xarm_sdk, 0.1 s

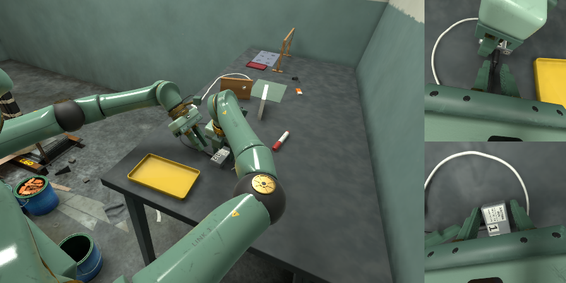R 713 -138 18, 20 0 -98, -2 -100 0, 54. L 688 -67 37, 0 -71 -70, -100 1 0, 20. Camera 199 -362 522, 69 36 -63, 51 -86 6
right.set_servo_cartesian([713.1, -137.8, 17.6, -179.7, -11.7, -1.1])
right.set_gripper_position(418)
left.set_servo_cartesian([688.4, -67.0, 37.4, -179.7, -45.5, -90.9])
left.set_gripper_position(158)

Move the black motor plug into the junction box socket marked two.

right.set_servo_cartesian([713.8, -137.8, 17.7, -179.7, -11.7, -1.1])
right.set_gripper_position(186)
left.set_servo_cartesian([688.6, -67.1, 37.6, -179.6, -45.5, -90.9])
